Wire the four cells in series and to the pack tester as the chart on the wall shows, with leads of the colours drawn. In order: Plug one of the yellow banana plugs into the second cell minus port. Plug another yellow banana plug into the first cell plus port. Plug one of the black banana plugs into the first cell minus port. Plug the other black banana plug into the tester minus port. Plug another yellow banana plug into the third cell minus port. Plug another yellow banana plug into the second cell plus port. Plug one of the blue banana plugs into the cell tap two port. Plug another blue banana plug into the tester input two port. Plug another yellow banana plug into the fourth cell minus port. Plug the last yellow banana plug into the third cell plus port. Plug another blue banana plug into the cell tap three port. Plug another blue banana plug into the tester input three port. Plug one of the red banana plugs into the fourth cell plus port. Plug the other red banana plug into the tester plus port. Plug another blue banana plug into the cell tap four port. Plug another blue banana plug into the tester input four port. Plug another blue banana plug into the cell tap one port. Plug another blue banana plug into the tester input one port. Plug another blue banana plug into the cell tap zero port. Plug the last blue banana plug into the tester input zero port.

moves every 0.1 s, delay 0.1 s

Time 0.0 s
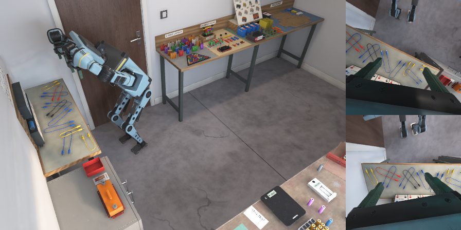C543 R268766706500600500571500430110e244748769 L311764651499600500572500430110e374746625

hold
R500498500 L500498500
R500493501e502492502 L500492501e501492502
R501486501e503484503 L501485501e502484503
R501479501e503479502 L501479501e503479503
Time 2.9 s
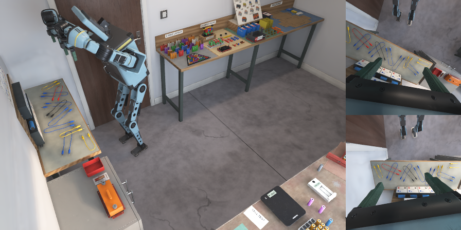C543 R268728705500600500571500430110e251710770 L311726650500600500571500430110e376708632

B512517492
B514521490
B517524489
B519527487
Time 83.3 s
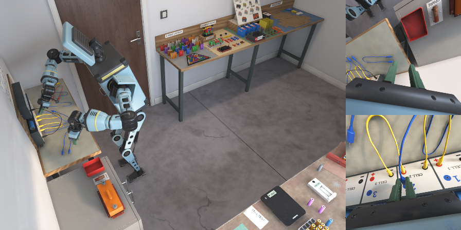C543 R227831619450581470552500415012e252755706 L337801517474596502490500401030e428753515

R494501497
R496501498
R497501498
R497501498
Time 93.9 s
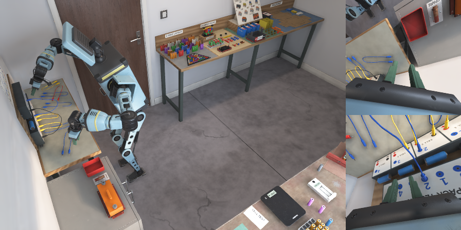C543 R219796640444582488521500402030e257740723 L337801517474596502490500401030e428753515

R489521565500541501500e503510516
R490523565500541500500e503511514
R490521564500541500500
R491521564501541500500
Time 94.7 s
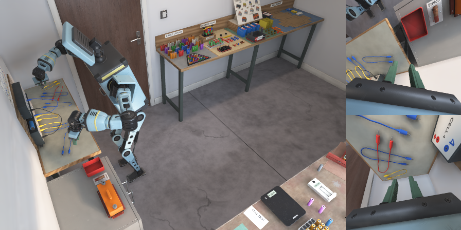C543 R211814696469582548416499446030e260750736 L336801517474596502490500401030e428753515

R494522560500540500500
R494521559500540500500
R494521557500539500500e500510500
R494520553500537500500
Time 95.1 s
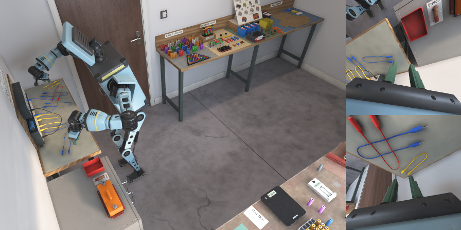C543 R208824722502582557400500504030e262756740 L336801517474596502490500401030e428753515

R494519548500534500500
R496518540500528500500
R497517531500521501500
R498516525500517501500
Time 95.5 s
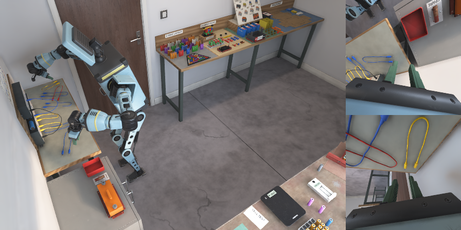C543 R206832743530582548415500552030e260762736 L336801517474596502490500401030e428753515

R499517522501514500500
R501521516501508500500
R502522509500503501500
R502513504
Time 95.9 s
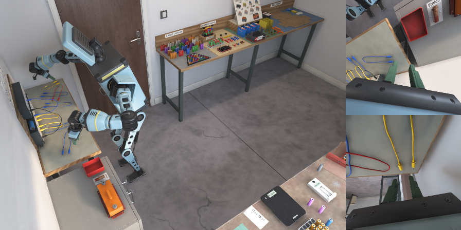C543 R206840752539582541427500569030e258771729 L336801517474596502490500401030e428753515

R501504501500500500500
hold
hold
R504508501
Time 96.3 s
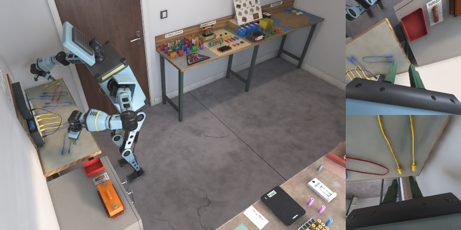C543 R207843753539582541428500569030e258773728 L337801517474596502490500401030e428753515

R508517503500501500500
R508522504
R505522503
R503519501
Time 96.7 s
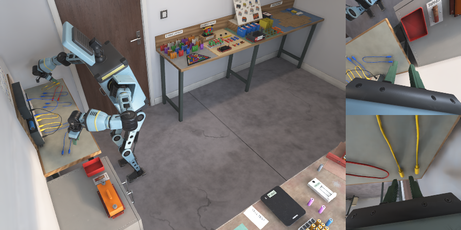C543 R209849754539582541429500570030e259775729 L337801518474596502490500401030e428753515

R501514500
R500508500
hold
hold
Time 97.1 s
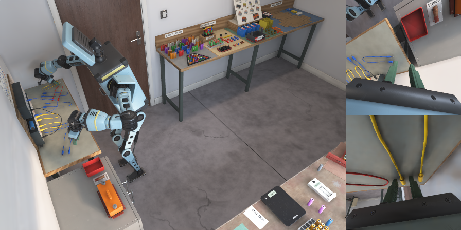C543 R210855754540582541429500570030e259780725 L337801517474596502490500401030e428753515

R500502500500500500470
hold
R500502500
hold
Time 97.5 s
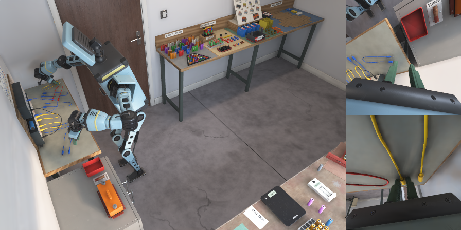C543 R210855754540582541429500570012e259780725 L337801517474596502490500401030e428753515

hold
hold
R500491500
R500478500
R498458503500496500500e504462530
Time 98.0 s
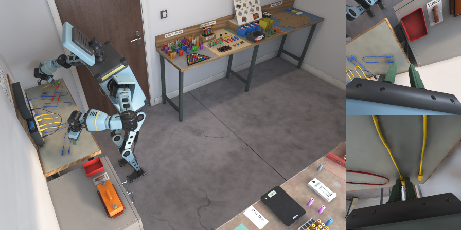C543 R210853754539582541428499570012e259779727 L336801517474597502490500401030e428753515

R496445504500490500500e507456533
R492438507500478500500
R485438509500467500500
R480437508500461500500
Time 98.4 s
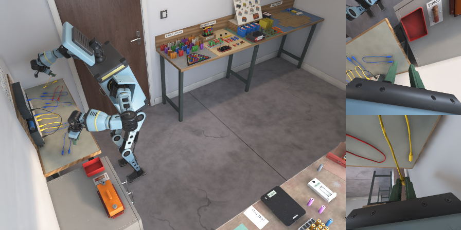C543 R207829756528583549414499551012e262762741 L337801517474596502490500401030e428753515

R479438506501459499500
R478438502501459499500
R477437499501458500500e518486522
R478437495501458500500
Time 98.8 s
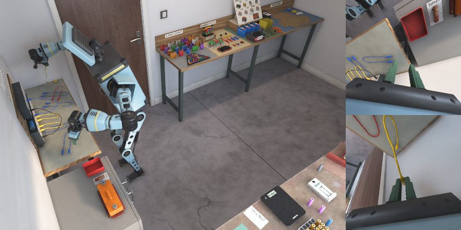C543 R198803758495582556400499493012e271753754 L336801517474596502490500401030e428753515

R481438490501458500500
R484438482500459500500
R488441474500459500500
R493452464501458500500
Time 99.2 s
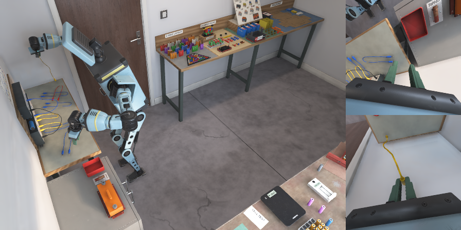C543 R190776752463582544423499436012e277750761 L337801518474596502490500401030e428753515

R499467456501458500500
R504483447500458499500
R509495440500458499500
R515501432500458500500e503500502
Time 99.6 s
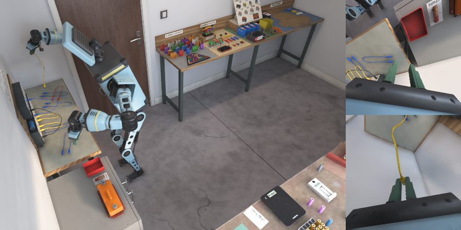C543 R191763732444582515474500403012e280749763 L337801517474596502490500401030e428753515

R520502425500458500500e500497498
R525501421500459499500e496494494
R528503421500462499500e491492489
R528501427500473499500e488487485
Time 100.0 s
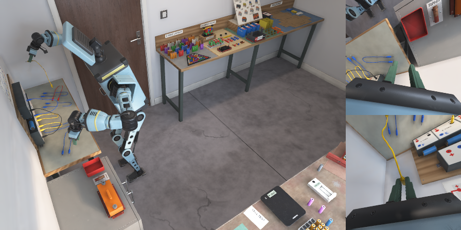C543 R200764700445581481534501406012e279748763 L337801517474597502490500401030e428753515

R527502432500485499500e485484481
R525501437499493499500e483482476
R522502442
R520505449
